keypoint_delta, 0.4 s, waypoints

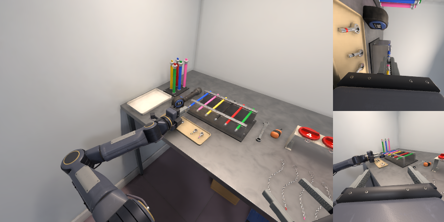R 312 401 179, -25 7 96, 97 3 25, 110. L 94 471 605, 69 2 72, 4 -100 -1, 9. Camera 546, 0 62 78, 100 0 0

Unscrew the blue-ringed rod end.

R500500500499500500499500500 L500501499499483501500516499
